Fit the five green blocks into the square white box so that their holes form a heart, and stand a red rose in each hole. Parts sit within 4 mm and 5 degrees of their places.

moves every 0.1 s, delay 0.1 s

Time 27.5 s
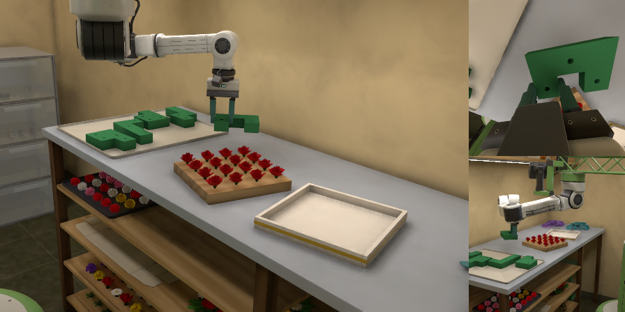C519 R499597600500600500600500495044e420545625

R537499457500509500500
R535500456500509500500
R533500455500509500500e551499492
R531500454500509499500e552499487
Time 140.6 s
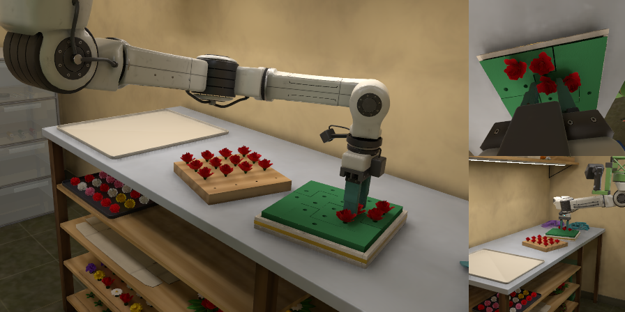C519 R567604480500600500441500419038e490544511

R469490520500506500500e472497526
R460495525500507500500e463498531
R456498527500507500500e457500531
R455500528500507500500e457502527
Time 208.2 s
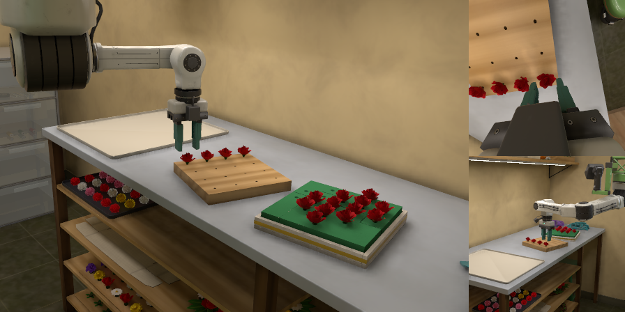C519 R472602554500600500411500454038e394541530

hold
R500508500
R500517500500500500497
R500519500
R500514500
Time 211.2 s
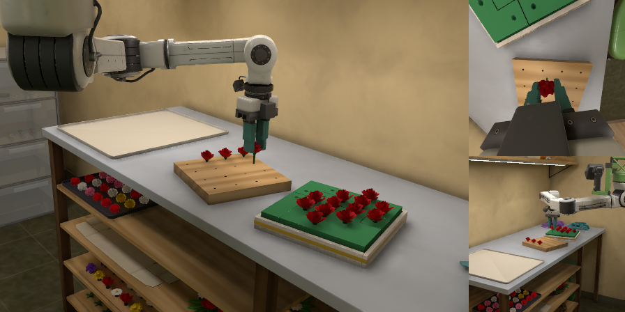C519 R518592526500600500426500433029e437539536

R543500471500493500500e547500488
R543499471500493499500e545499486
R543500471500493499500
R542501472500493499500
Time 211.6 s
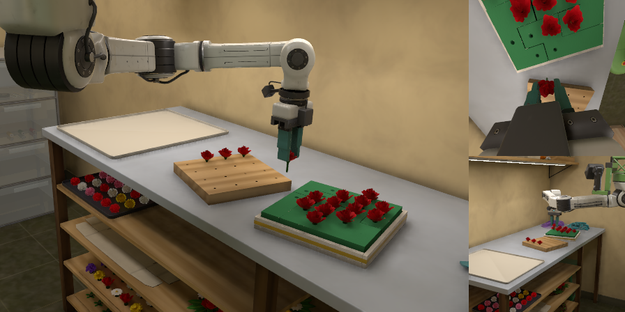C519 R540592513500600500434500424029e462539530

R540504473500494500500
R528509481500495500500
R514513490
R505511496
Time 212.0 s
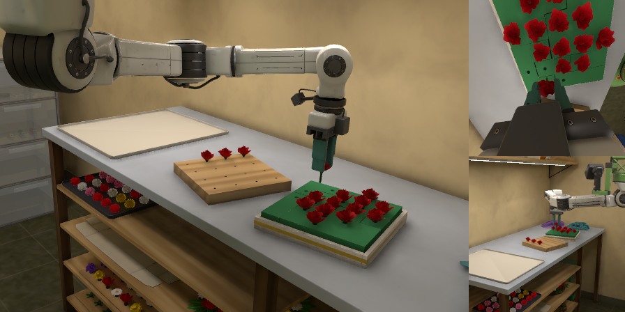C519 R554595503500600500441499419029e475541523

R503506498
hold
R500500500
hold
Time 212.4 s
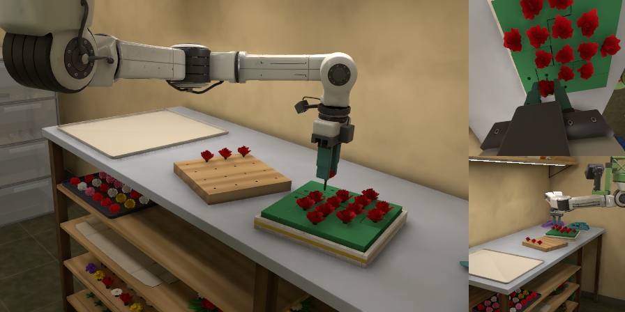C519 R556597502500600500441500419029e476542523

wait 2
R500504500501499500500
R499509500e499502500
R499512500500500500500e499503500
R500512500
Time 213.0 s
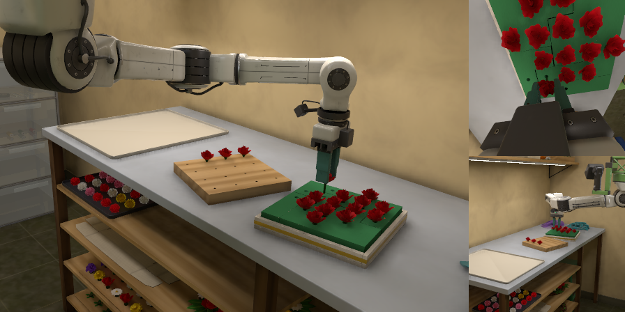C519 R555600503500600500442500419029e476542523

R500513500
R500513500
R500512500
R500509500500500500510
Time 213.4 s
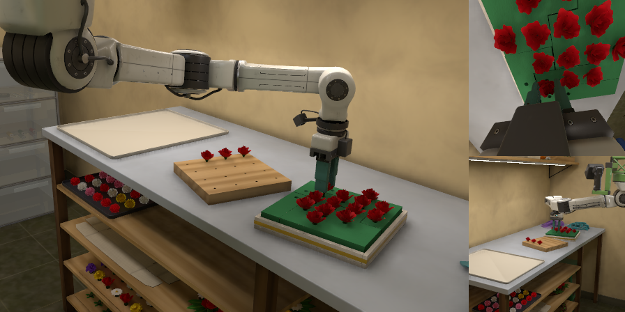C519 R556606503500600500442500419029e475545522

R500504500500500500509
hold
hold
hold
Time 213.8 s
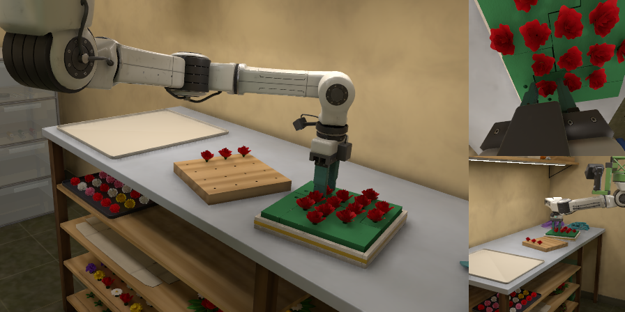C519 R556607503500600500441500419038e475546522

hold
hold
hold
R500489500
R497479502
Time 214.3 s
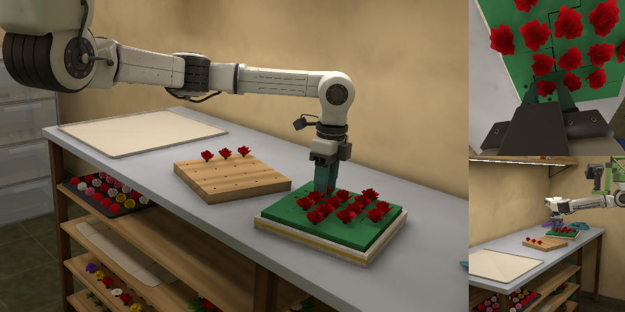C519 R556607503500600500442500419038e476546522

R484481514500503500500
R469489527500506500500e468493520
R461495535500508500500e457495523
R458498536500509500500e454497521
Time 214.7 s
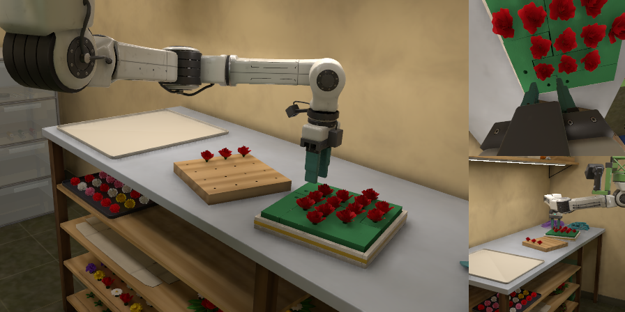C519 R549600509500600500438500421038e468543527

R457500538500509500500
R457500538500508500500
R457500538500508501500
R457500538500508501500e455497509
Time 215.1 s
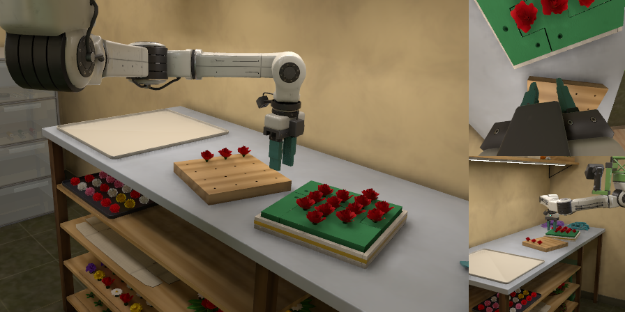C519 R528600526501600500427501431038e443543535

R457500538500509500500e455495507
R457499538500509500500
R457499537500508500500
R458500537500508500500
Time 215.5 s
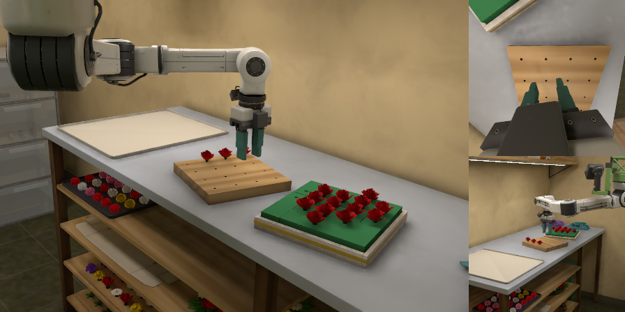C519 R508600542500600500419500441038e423542536

R458500538500508501500e464496498
R459500536500508501500e466494497
R468502528500506500500e475497497
R479505518500504500500
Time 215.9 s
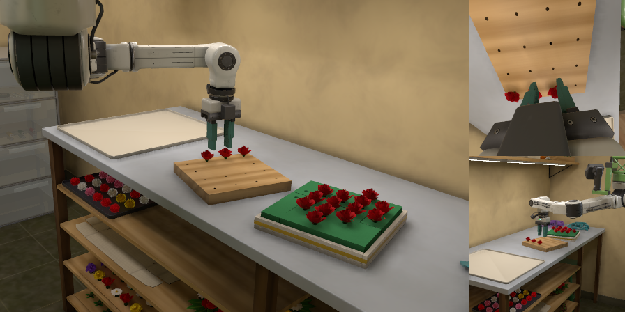C519 R490600557500600500413500451038e410541535

R489504510
R494502506500501500500
hold
hold
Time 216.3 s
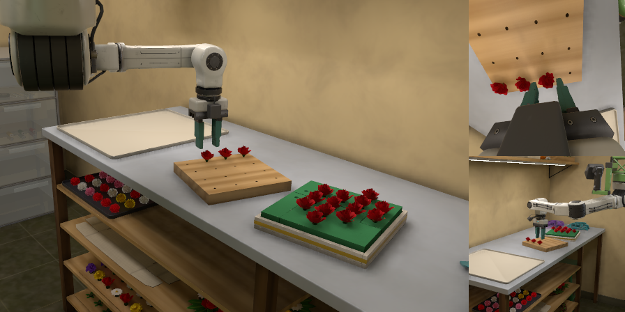C519 R485602561500600500411500454038e407541534

hold
hold
hold
R500509500
R500518500501500500497
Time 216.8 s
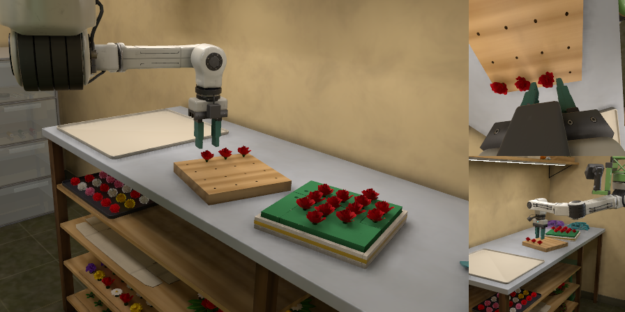C519 R485603561500600500411500454038e407542534

R500519499
R500514499
R499508500
R499502500500500500497
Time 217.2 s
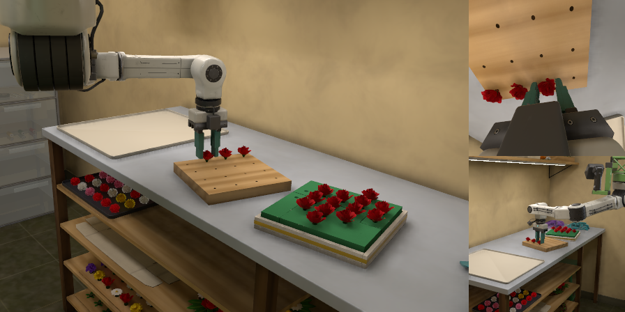C519 R485610561500600500411500454035e408546533

hold
R500499500500500500497
hold
R500500500500500500497
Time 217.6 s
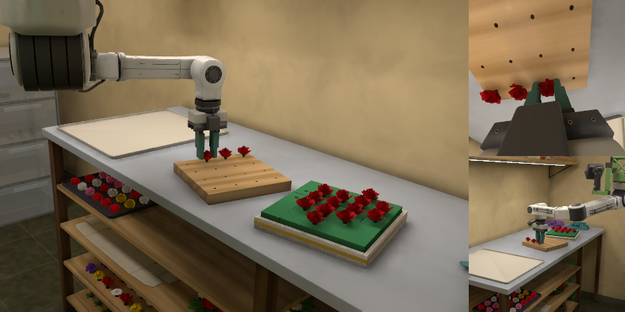C519 R485610561500600500411501454029e407546533

hold
hold
R500494500500500500496
R500487500500500500509
R500480500
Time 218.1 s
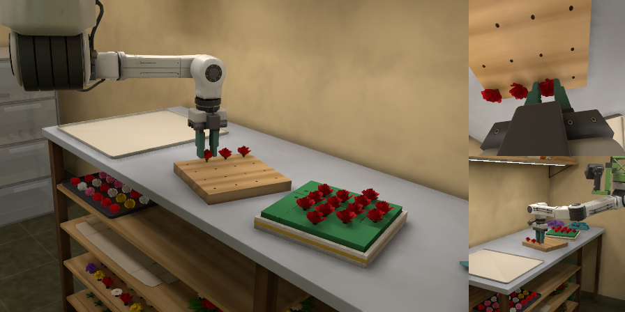C519 R485607561500600500411500454028e407545534

R502475498e501484503
R510469493500499501500e507483504
R520467487499497501500e515488504
R531477479499494500500
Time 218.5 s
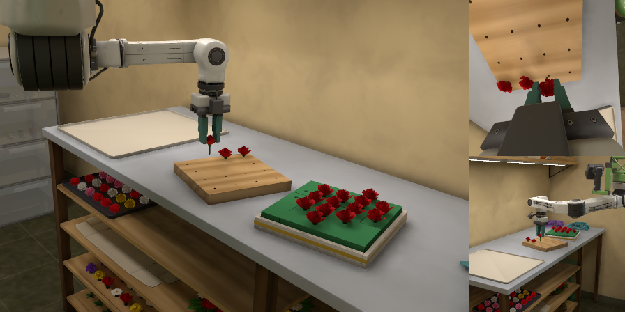C519 R490595558500600500412500452028e411539535

R540488472500493500500
R544496469500492500500
R545499469500492500500
R545500470500492500500e542500499
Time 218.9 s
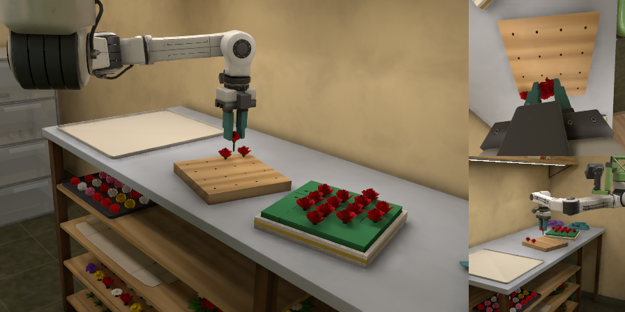C519 R508592547500600500418500442028e427539537

R545500470500492500500e544498497
R544499469500492499500e543498495
R545499469500492499500e544499492
R545500469500492500500e545499489
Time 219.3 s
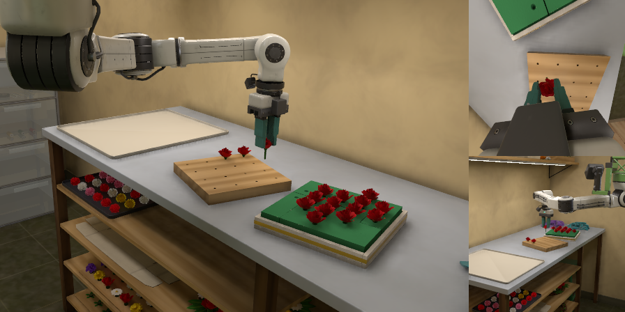C519 R528592534500600500426500433028e446538535

R545500469500492500500e547499486
R544500470501492500500e544498484
R544500470501492499500e545499481
R544501470500492499500e544500478
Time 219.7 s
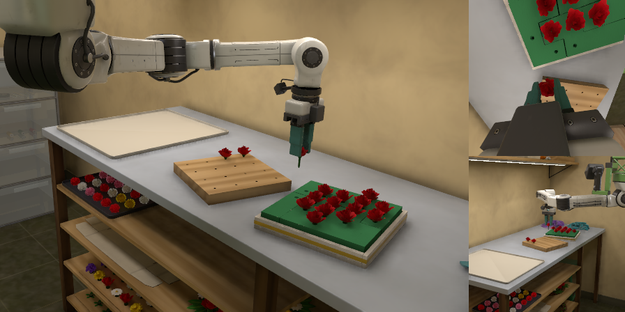C519 R548592521500600500435500424028e466537529

R542504471500493500500e541499476
R530509479500495500500
R516513489500497499500
R507511496
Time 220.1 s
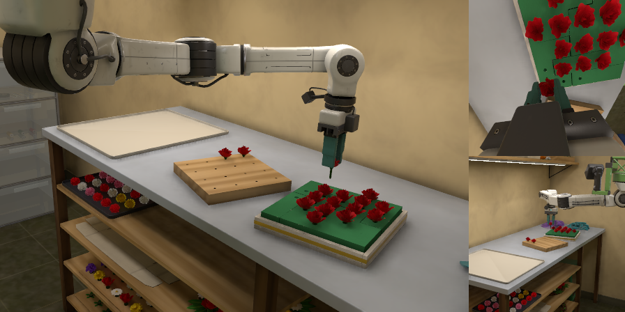C519 R561595513500600500441500419028e480539521

R503506497
hold
R500500500
hold
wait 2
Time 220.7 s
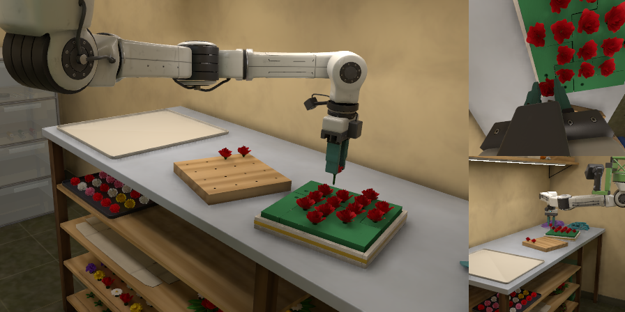C519 R563597512500600500441500419028e480540520

R500504501
R499509501
R499512500
R500512500
R500513500
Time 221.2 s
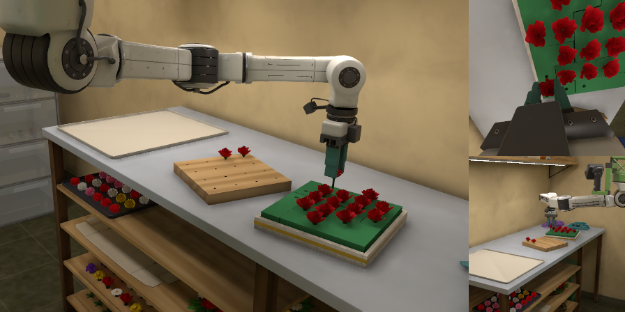C519 R562601512500600500441500419028e480542520

R500514500
R500512499
R500508499500500500510
R500504500
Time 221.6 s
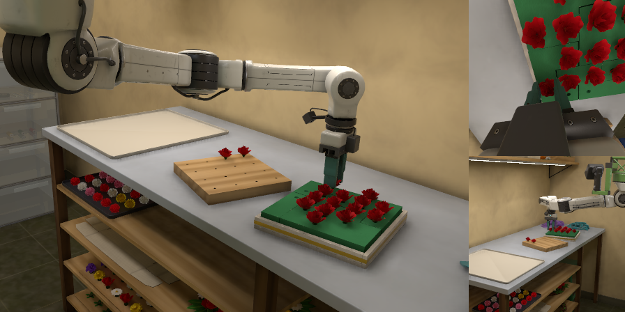C519 R562607512500600500441500419028e480545519

hold
hold
hold
hold
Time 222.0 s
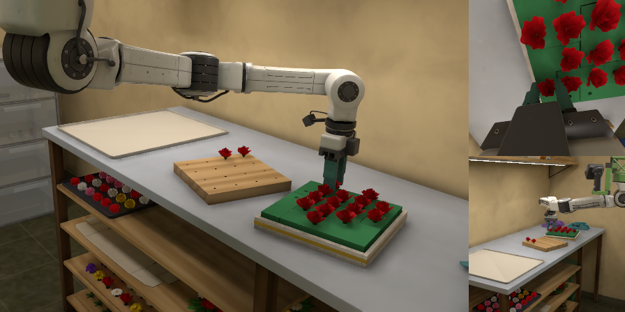C519 R562607512500600500441500419038e480545519

hold
hold
R499488500
R497479502
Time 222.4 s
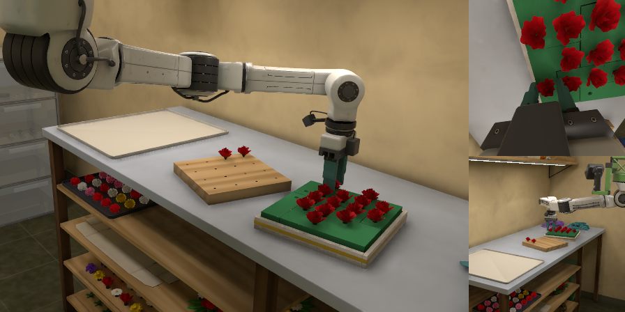C519 R562607512500600500441500419038e480545519

R486481513500503500500e486489512
R473490525500506500500e472491520
R464495533500507500500
R461498535500508500500
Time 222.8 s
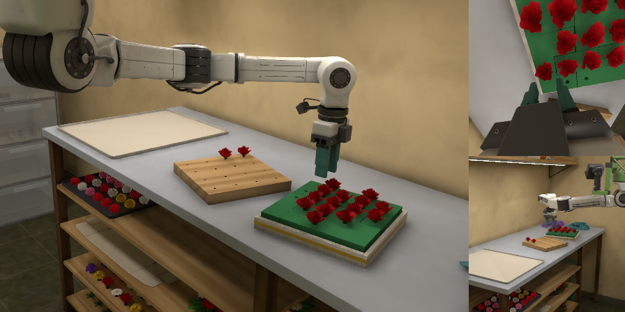C519 R554600519500600500437500422038e469541526

R460500536500509500500
R460500537500509501500
R461500536500508501500e461497514
R461500536500508500500
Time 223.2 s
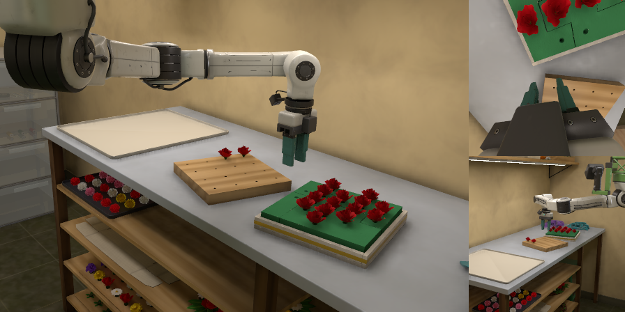C519 R539600533500600500428500430038e456542532

R461499536500509500500
R461499536500509500500
R461500536500508500500e466496506
R460500536500508500500
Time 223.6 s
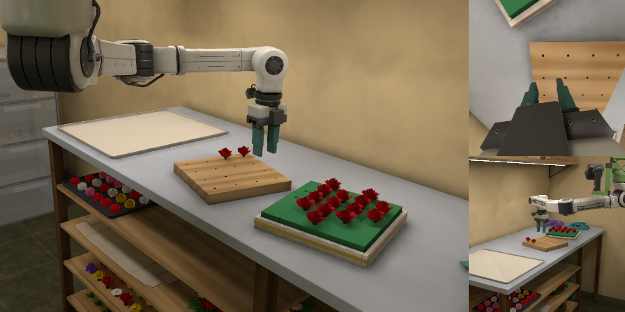C519 R521600548500600500420500440038e439542536

R460499536500508500500
R463500534500508501500
R472502526500506501500
R482505517500504500500
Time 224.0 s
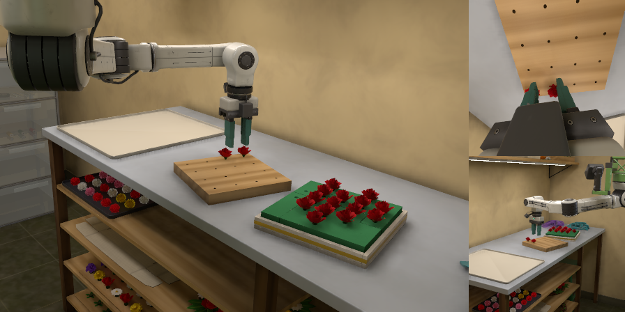C519 R502600564500600500413500451038e424541536

R490504509
R495502505501501500500
R498500502
hold
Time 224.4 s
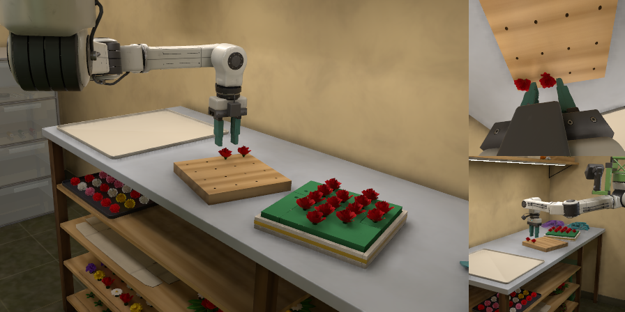C519 R498602568500600500411500454038e422542536

hold
hold
hold
R500509499
R500518499500500500497e501506499
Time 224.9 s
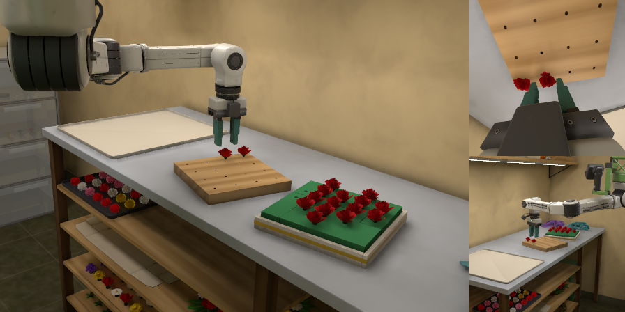C519 R498603568500600501411500454038e422543536

R500519500
R500514500
R500508500
R500502500500500500496
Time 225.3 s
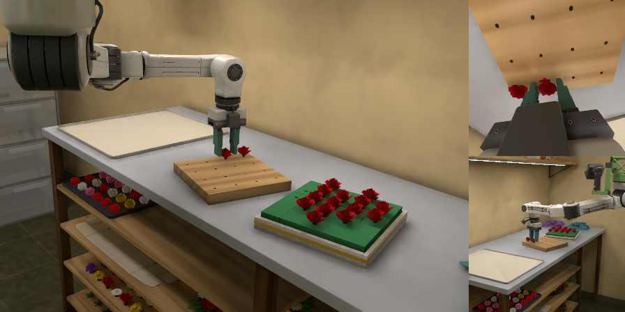C519 R498610568500600500411500454035e422545536

hold
R500500500500500500497
hold
R500500499500500500497
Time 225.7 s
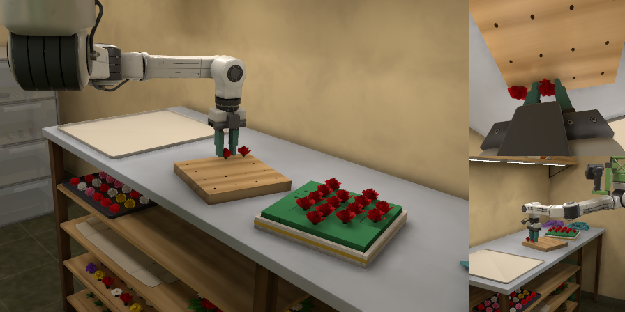C519 R498610568500600500411500454031e422545536

hold
hold
R499493500
R499486500
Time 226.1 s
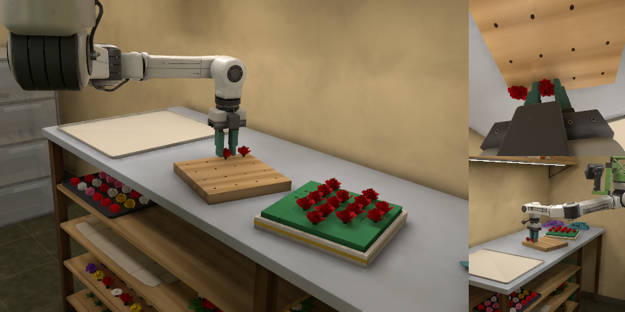C519 R498609568500600500411500454029e422545536

R500479500
R501475498
R506469490499498500500
R512468480499496500500
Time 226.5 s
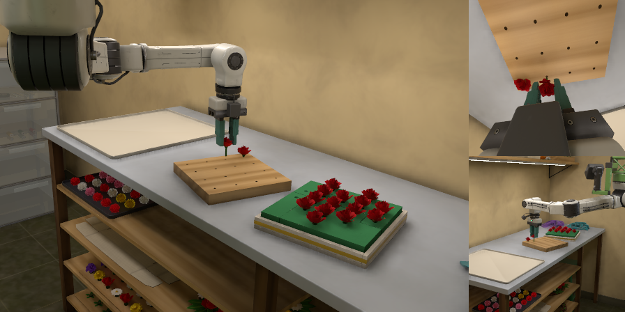C519 R499598566500600500412500453029e422540536

R519477467500494500500e510487502
R523488458500492501500
R526496453500491501500
R527499452500490500500
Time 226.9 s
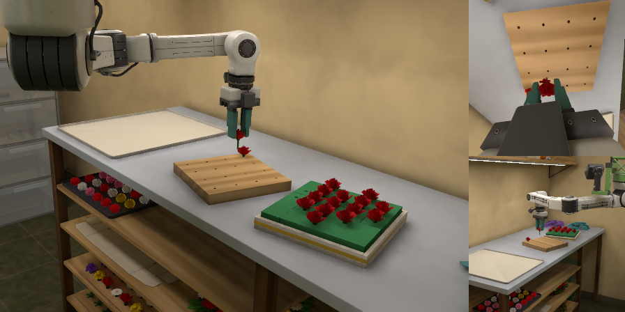C519 R509592550499600500417500444029e428537537

R527500452500490500500e524502498
R527500453499491500500e527502497
R527499453499491500500e529502496
R526500453500491500500e530502495
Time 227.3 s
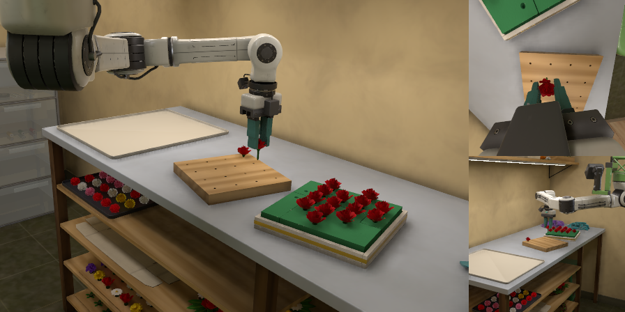C519 R522592530500600500426500432029e440538536

R526500453500491500500e533502493
R527500453500491500500e534503491
R527501453500491500500e535503489
R525503456500491500500e533504488
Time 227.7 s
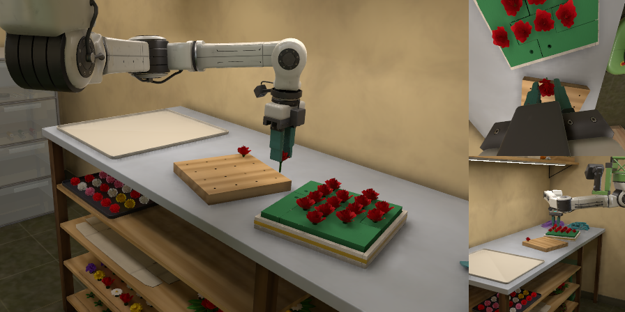C519 R534592510500600500436500423029e455539533

R518509469500494500500
R510513483500497499500
R504511492499498499500
R501506496
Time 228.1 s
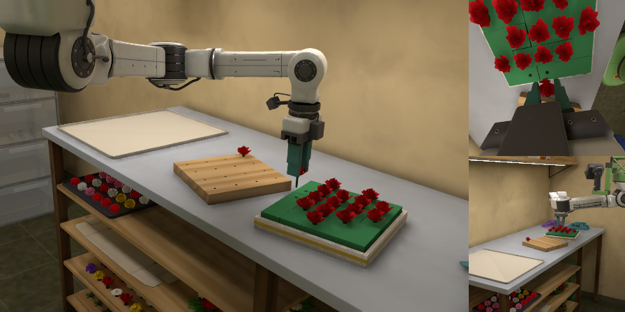C519 R539596500500600500441500419029e462543530

R501502499500500500500
hold
R500500500
hold
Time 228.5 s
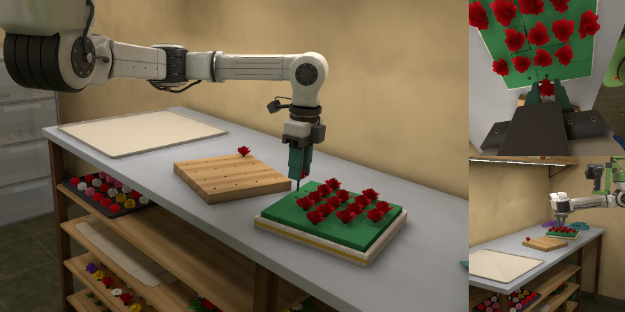C519 R540597500500600500441500419029e463543529

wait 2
R499504500
R499509501
R499512501
R500512500
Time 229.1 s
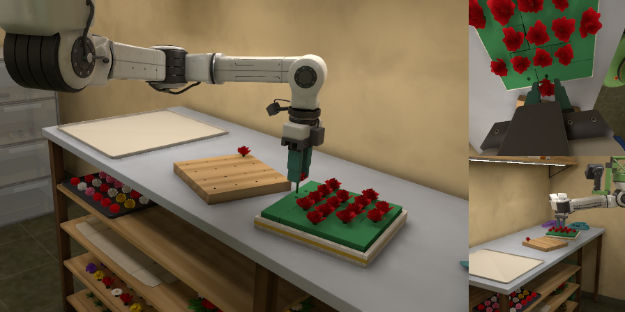C519 R539600500500600500441500419029e462545529

R500513500
R500514500
R500512500
R500508500500500500509
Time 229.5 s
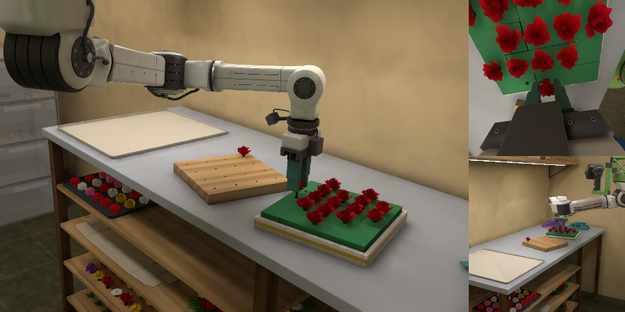C519 R539606500500600500441500419029e462548528

R500504500
hold
hold
hold
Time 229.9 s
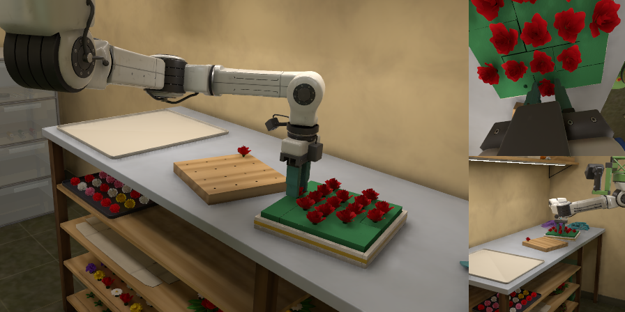C519 R539607500500600500441500419038e462549528

hold
hold
hold
R500488500e501490502
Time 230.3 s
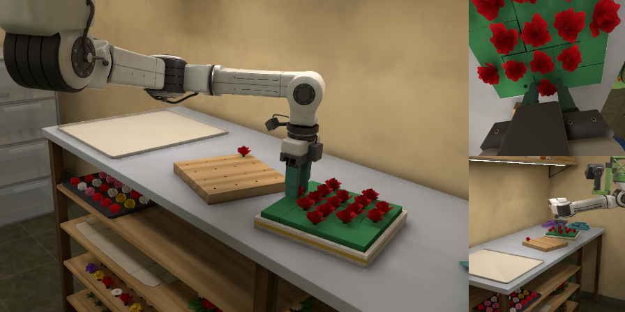C519 R539607500500600500441500419038e462549528

R499479502
R494481516500503500500
R488490533500506500500
R485495543500508500500
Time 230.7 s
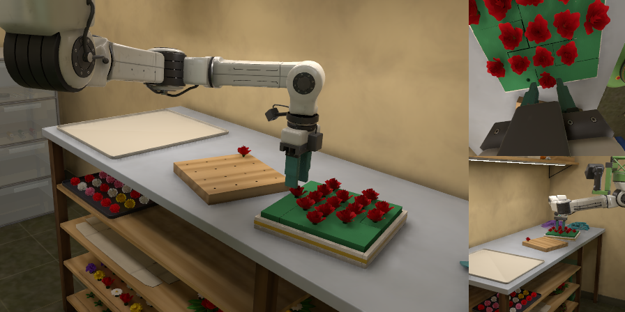C519 R538601505500600500439500421038e457544531

R484498546500508500500e474494510
R483499547500508500500e474494509
R483500548500509500500e477495507
R484500548500509500500
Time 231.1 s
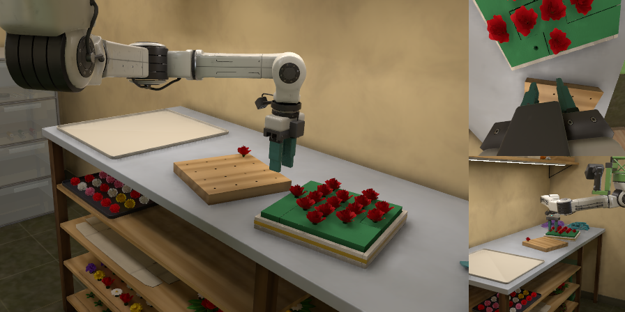C519 R530600525500600500430500429038e447542534

R484500547501508500500
R483499547501508500500
R483499548500509500500
R483500548500509500500e490494503
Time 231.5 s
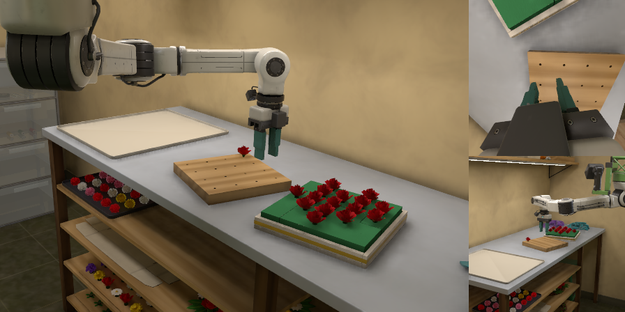C519 R522600545500600500421500439038e440541536

R484500547501508500500e491494502
R484499547501508500500e494495501
R485500545500508500500e498496500
R488502534500506500500e501498500
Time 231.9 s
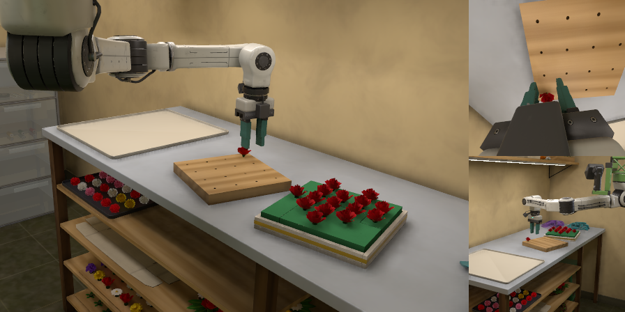C519 R514600566500600500414500449038e438539536

R493504520501504500500
R496504510501503500500
R498503506
hold
